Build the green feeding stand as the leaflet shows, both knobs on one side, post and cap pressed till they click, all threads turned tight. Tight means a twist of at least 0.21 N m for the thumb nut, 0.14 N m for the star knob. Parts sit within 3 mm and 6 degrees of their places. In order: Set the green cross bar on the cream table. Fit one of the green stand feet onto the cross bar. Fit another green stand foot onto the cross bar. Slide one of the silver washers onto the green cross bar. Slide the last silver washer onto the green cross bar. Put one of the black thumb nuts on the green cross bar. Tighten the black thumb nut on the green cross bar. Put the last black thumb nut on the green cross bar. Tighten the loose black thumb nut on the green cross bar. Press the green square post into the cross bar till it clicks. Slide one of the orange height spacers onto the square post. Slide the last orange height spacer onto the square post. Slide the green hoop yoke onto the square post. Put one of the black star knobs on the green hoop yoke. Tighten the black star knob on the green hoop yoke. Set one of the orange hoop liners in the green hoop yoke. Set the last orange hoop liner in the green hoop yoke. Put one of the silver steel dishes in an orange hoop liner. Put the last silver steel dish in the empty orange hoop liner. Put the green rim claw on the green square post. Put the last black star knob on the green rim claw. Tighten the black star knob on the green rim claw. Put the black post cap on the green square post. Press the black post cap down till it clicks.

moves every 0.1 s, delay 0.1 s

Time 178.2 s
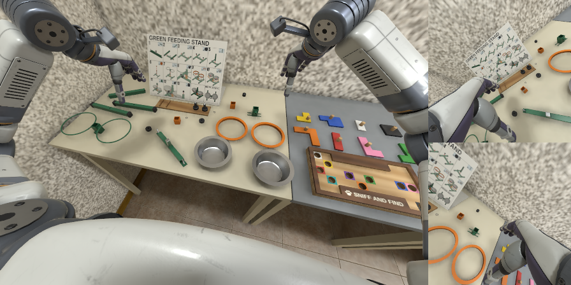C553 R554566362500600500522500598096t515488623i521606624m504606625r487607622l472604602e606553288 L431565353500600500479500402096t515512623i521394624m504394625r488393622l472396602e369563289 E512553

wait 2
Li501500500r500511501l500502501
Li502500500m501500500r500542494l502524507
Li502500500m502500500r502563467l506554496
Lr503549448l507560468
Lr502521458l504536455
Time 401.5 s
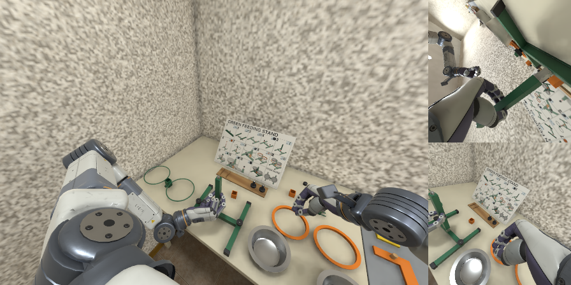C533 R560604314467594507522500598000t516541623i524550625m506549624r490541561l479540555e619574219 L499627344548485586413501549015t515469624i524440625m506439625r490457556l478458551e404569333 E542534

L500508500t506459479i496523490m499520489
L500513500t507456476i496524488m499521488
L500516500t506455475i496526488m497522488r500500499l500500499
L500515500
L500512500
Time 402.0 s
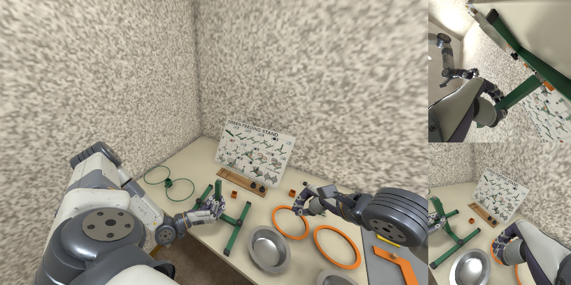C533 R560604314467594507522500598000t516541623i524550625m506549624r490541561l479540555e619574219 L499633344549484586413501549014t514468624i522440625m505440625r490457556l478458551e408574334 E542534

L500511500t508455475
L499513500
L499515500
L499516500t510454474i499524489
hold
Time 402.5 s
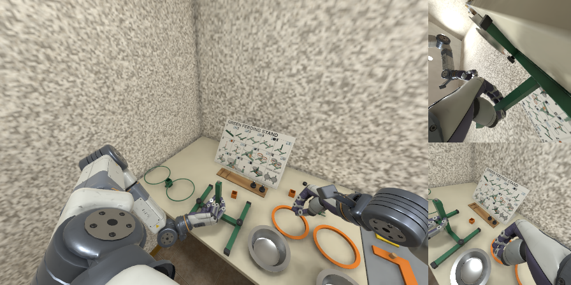C533 R560604314467594507522500598000t516541623i524550625m506549624r490541561l479540555e619575220 L500635345548482586413503549013t509469624i520441625m504440625r490457556l478458551e411577336 E542534

hold
L499506500
L499500499
L499495500
L499492500
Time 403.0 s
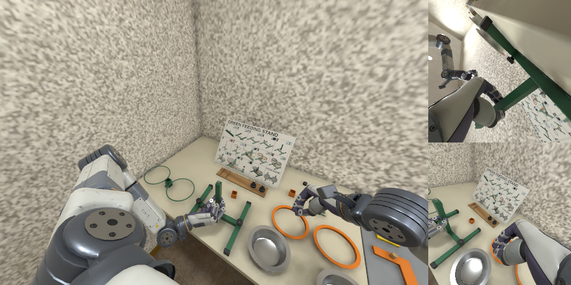C533 R560604314466594507522500598000t516541623i524550625m506549624r490541561l479540555e619574219 L499635344549484586413502549013t509469624i520441625m504440625r490457556l478458551e409575335 E542534

L500492500
L501493499
Lt509455474i499525488
hold
hold
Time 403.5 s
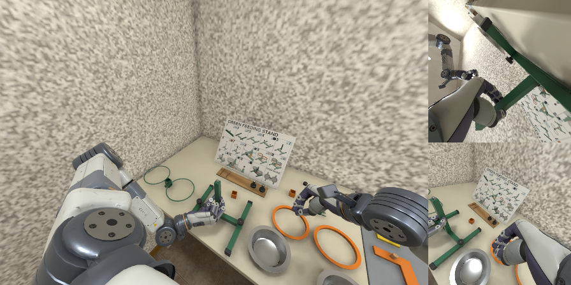C533 R560604314467594507522500598000t516541623i524550625m506549624r490541561l479540555e619574219 L499633344549485586413501549013t512469624i523440625m505440625r490457556l478458551e408573334 E542534

hold
hold
hold
hold
hold
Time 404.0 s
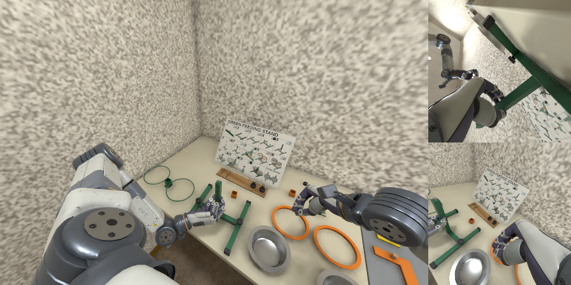C533 R560604314467594507522500598000t516541623i524550625m506549624r490541561l479540555e619574219 L499633344548485586413501549013t512469624i524441625m505440625r490457556l478458551e408573334 E542534

hold
Lt507455474
hold
hold
hold
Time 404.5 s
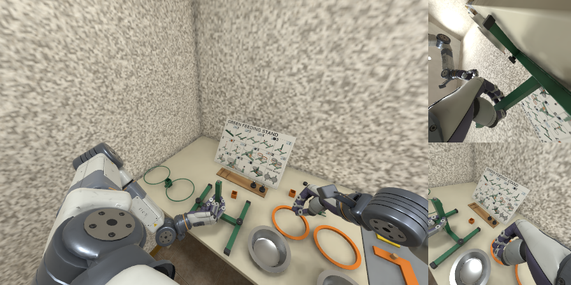C533 R560604314466594507522500598000t516541623i524550625m506549624r490541561l479540555e619574219 L499633344548485586413501549013t512469624i524441625m505440625r490457556l478458551e408573334 E542534

hold
hold
hold
L499498500501502500500
L499499500500505500500
L499499501500506500500
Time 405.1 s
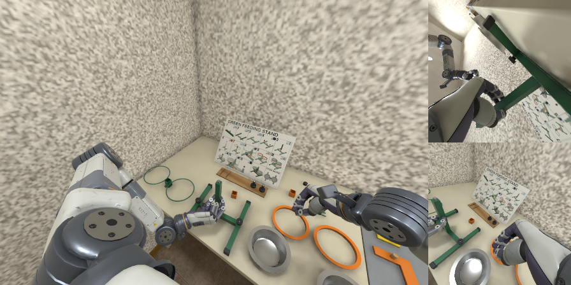C533 R560604314466594507522500598000t516541623i524550625m506549624r490541561l479540555e619574219 L499633344551485584415501552013t512469624i524441625m505440625r490457556l478458551e407573334 E542534

L498499501500506500500
hold
Lt506455475i495525488
hold
hold
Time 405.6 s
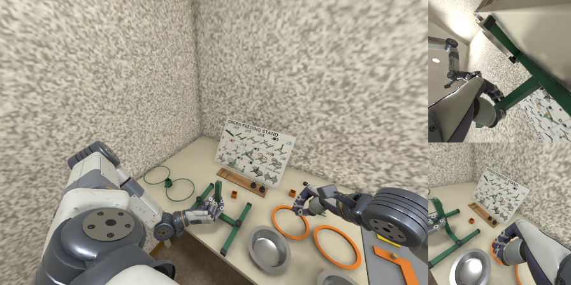C533 R560604314466594507522500598000t516541623i524550625m506549624r490541561l479540555e619574219 L499633344556485582418502557013t511469624i523441625m505440625r490457556l478458551e406571333 E542534

hold
L500501499
L500504499t504465484i497520492m500517492
Lt501487497i499507498m500506498
Lt500501500i500499500m500499500
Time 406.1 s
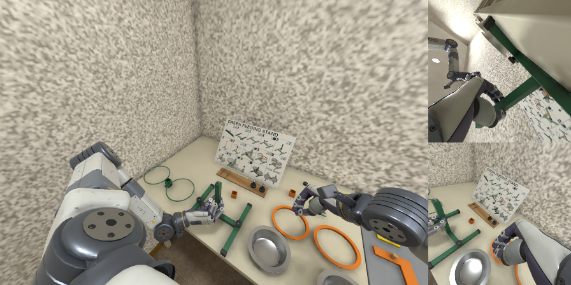C533 R560604314467594507522500598000t516541623i524550625m506549624r490541561l479540555e619574219 L499634344556485582418502557014t511469624i522440626m505440625r490457556l478458551e407572333 E542534

Lt500503500i500497500m500497500
L500500500t500504499i500495499m500495499
Lt502503500i501495500m501494500r500502504l501502504
Lt503501500i501497500m501498500r500501504l500501503
Lt503499500r500502507l501502505
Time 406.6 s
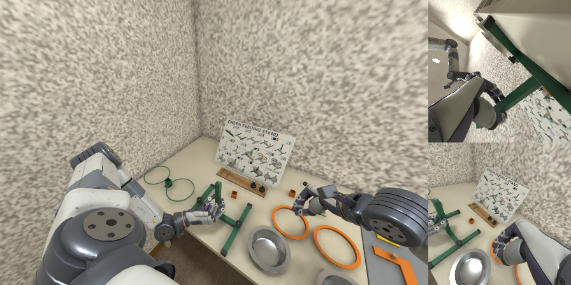C533 R560604314467594507522500598000t516541623i524550625m506549624r490541561l479540555e619574219 L499634344556484582418502557025t513474624i523434626m506434625r490459559l478460554e407572334 E542534

L499501499t502505500i500494500m501494500l500500503
L494501492t501506500i500492500m500492500r500500503l500500503
L489502485i500494500m500494500r500500502l500500502
L487503482r500500502
L488503482l501500501
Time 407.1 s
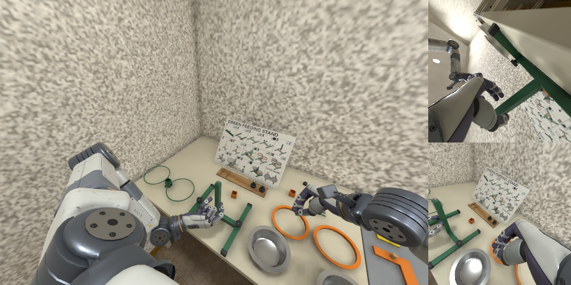C533 R560604314466594507522500598000t516541623i524550625m506549624r490541561l479540555e619574219 L495635339556485582418501557038t515479624i523427626m506427625r490460565l478460558e406573333 E542534

L493501489r500500501l501500501
Lr500500501
Ll500500501
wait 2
B500500501
B500500509
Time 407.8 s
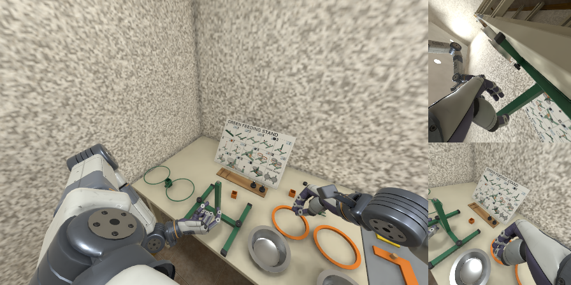C533 R560604314467594507522500598000t516541623i524550625m506549624r490541561l479540555e619574219 L493635336556485582418502557038t515480624i523427626m506427625r490460566l478460559e405573332 E542534

B500500523
B500500539
B500500553
B500500563
B500500567
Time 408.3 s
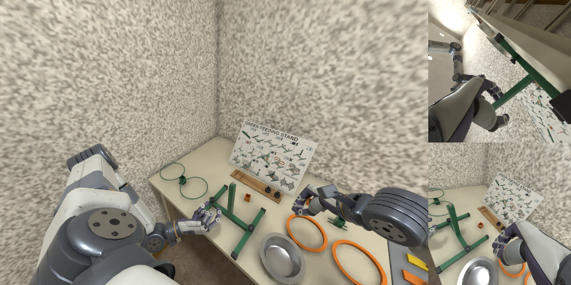C533 R560604314466594507522500598000t516541623i524550625m506549624r490541561l479540555e619574219 L493635336556485582418501557038t515480624i523427626m506427625r490460566l478460559e405573332 E542534

B500500568
B500500563
B500500554
B500500542
B500500527
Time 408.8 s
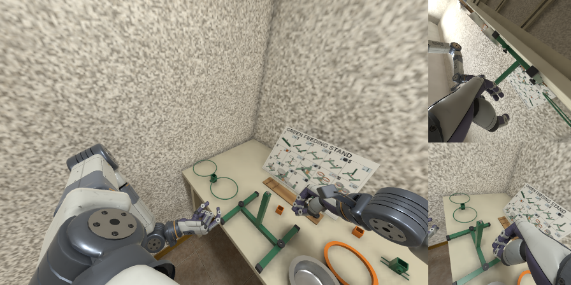C533 R560604314467594507522501598000t516541623i524550625m506549624r490541561l479540555e619574219 L493635336556485582418502557038t515480624i523427626m506427625r490460566l478460559e405573332 E542534

B500500511
hold
hold
hold
hold
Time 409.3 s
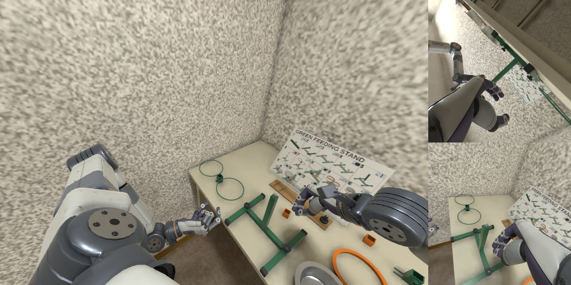C533 R560604314466594507522500598000t516541623i524550625m506549624r490541561l479540555e618574219 L493635336556485582418501557038t515480624i523427626m506427625r490460566l478460559e405573332 E542534

hold
E491504
E467515
E435529
E407542
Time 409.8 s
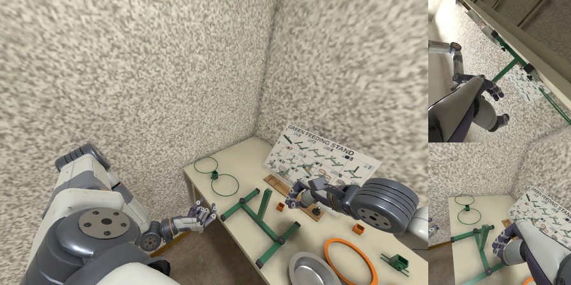C536 R549602321466594503510500599000t516541623i524550625m506549624r490541561l479540555e619573234 L480634335546485587412501547038t515480624i523427626m506427625r490460566l478460559e393572322 E535537

E393549
E400546
E427534
hold
hold
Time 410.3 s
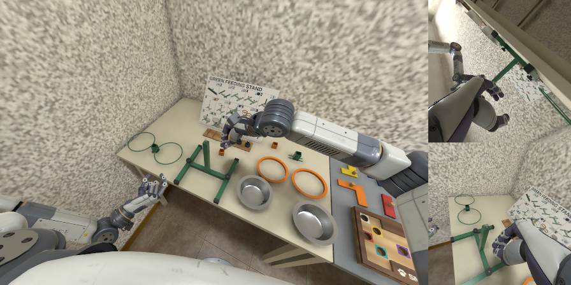C549 R501598338468594488465500594000t516541623i524550625m506549624r490541561l479540555e602568292 L433629320502485599400501502038t515480624i523427626m506427625r490460566l478460559e361567269 E509549

hold
hold
hold
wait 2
R501498502500503501500t500501500i500501500m500502500
R502498507500507503500t500491502i502511502m501512502r500500502l500500502
